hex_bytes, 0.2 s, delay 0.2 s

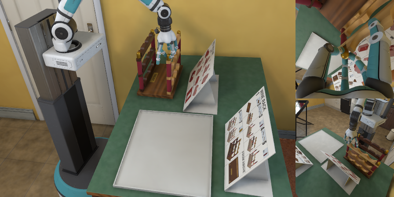R 65 758 1415, 7 100 -4, 92 -8 -39, 17, tips 0 -14 144, 89 -29 145, 9 15 146, -10 15 146, -89 -29 145. Base. Camera 1043, -4 60 80, 100 7 0

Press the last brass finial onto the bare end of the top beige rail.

8018017FC800800800FBF800800800800800800800800800800800800800800800800800800
